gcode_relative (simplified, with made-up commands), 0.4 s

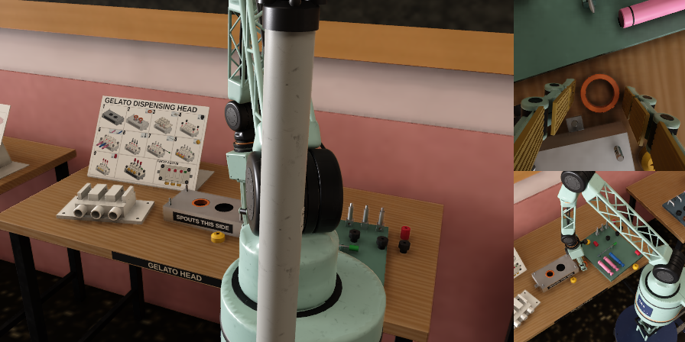R 254 -479 34, -20 8 -98, 34 94 0, 70. Base. Camera -177 715 765, 32 -86 -40, -93 -36 2

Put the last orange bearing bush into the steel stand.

G91 G1 X-0.6 Y0.1 Z-3.1
